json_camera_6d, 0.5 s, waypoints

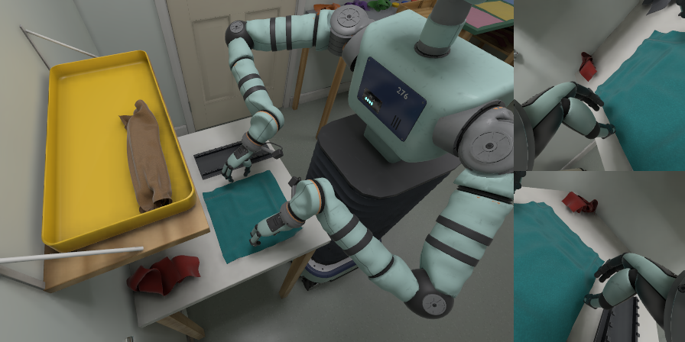R -57 16 804, -1 62 78, -92 31 -26, 35, tips 13 16 104, 18 63 105, 4 64 105. L 25 174 690, -4 56 83, 92 -30 26, 37, tips 13 -15 105, 17 -64 105, 4 -65 105. Base. Camera 709, 3 -59 -80
{"right": {"position": [-0.057, 0.016, 0.804], "rotation": [0.398, 0.720, -0.569, -0.917, 0.305, -0.256], "gripper": 0.035, "thumb": [0.013, 0.016, 0.104], "index": [0.018, 0.063, 0.105], "middle": [0.004, 0.064, 0.105]}, "left": {"position": [0.025, 0.174, 0.690], "rotation": [-0.394, -0.770, 0.502, 0.918, -0.303, 0.256], "gripper": 0.037, "thumb": [0.013, -0.015, 0.105], "index": [0.017, -0.064, 0.105], "middle": [0.004, -0.065, 0.105]}, "base": [0.000, 0.000, 0.000]}

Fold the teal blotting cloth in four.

{"right": {"position": [-0.058, 0.044, 0.831], "rotation": [0.389, 0.724, -0.569, -0.921, 0.295, -0.254], "gripper": 0.037, "thumb": [0.013, 0.015, 0.104], "index": [0.018, 0.064, 0.105], "middle": [0.003, 0.064, 0.105]}, "left": {"position": [0.020, 0.194, 0.723], "rotation": [-0.389, -0.768, 0.509, 0.921, -0.299, 0.252], "gripper": 0.037, "thumb": [0.012, -0.015, 0.105], "index": [0.017, -0.065, 0.105], "middle": [0.004, -0.065, 0.105]}, "base": [0.000, 0.000, 0.000]}
